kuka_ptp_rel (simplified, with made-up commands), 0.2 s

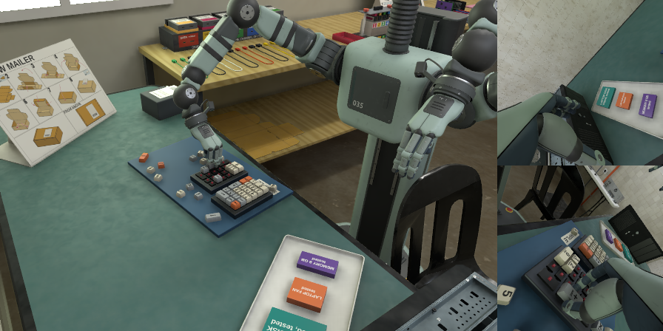R joints 130 25 -10 91 -37 -46 -90, 477 -264 52, -1 -1 -100, -1 100 -1, 10, tips 13 22 105, 13 51 106, 5 37 58, -8 35 51. L joints 168 52 49 116 74 -18 -33, 440 280 309, 0 0 -100, -100 0 0, 81, tips 13 10 103, 18 -89 104, 3 -89 105, -11 -90 102. Torso joints 594. Base. Camera 1069 532 686, -57 -62 -55, -74 67 2

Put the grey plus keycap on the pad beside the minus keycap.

R: PTP_REL {A1 -0.47, A2 0.08, A3 0.10, A4 -0.30, A5 -0.03, A6 0.11, A7 -0.11}
R: GRIP(10.7)
R: SET_thumb({thumb_x -0.2, thumb_y -1.3, thumb_z 0.0})
